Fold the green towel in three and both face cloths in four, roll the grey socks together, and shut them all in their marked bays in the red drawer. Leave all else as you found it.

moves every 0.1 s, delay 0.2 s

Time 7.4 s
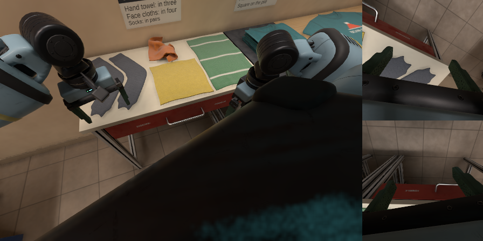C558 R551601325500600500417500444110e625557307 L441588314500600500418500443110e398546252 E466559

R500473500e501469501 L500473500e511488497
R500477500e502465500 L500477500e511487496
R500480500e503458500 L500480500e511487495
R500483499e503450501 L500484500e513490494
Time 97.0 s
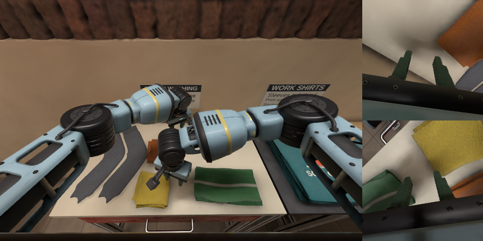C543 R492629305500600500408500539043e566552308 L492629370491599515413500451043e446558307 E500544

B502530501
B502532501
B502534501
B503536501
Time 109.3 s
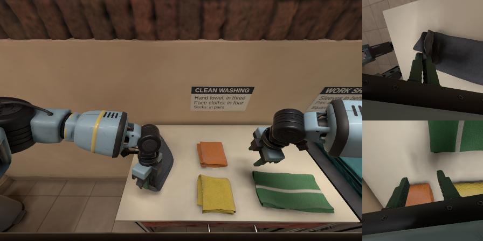C543 R571620325500599517500517401055e628535275 L467634305485593467537537585005e408551303 E500544

L507515516484501508500
L506519512487501507510
L503515507494500503505
L501506504503500499508
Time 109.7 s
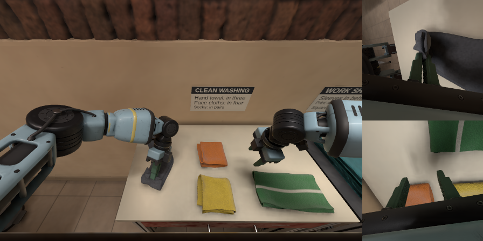C543 R571620325501599517500517401055e628535275 L471638313473577442532564570005e429560306 E500544

L500499504509500497500
L500498503511500496517
L501499503511500495500
L502499505512500494500e482485501
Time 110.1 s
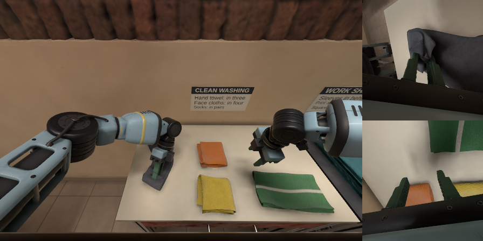C543 R571620325500599517500517401055e629535275 L472641315473576441532565569020e433563306 E500544

L504501510516500492500e480483501
L507502515522500490500
L510503521521500490500
L513501527516500492500
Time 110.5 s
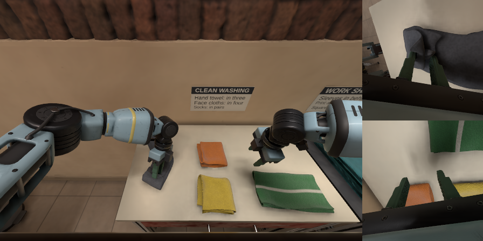C543 R571620325500599517500517401055e628535275 L473641317480589458537546580028e424557307 E500544

L510502521509499495500
hold
hold
hold
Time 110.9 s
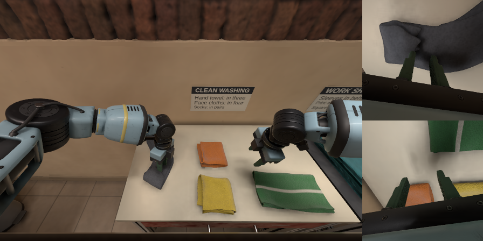C543 R571620325500599516500516401055e629535275 L477642327491598481541521589028e420554306 E500544

L500500500
L500499500
L500489500503501499500
L499474499508501497509
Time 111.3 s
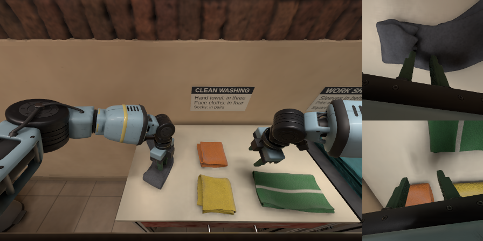C543 R571620325500599517500517401055e629535275 L477642327491598481541521589028e420554306 E500544

L495472490513500494500e471473494
L489480478516500492520
L483492467518501491500
L481501462518501491500
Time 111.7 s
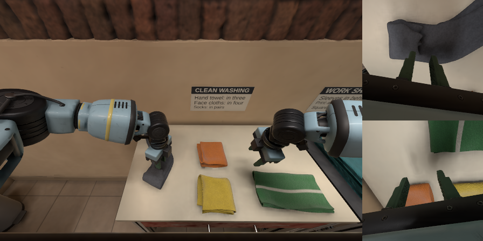C543 R571620325500599517500517401055e628535275 L475632323499600499542502591028e409545304 E500544

L487503471512500493500
L496501487505500497500
hold
hold
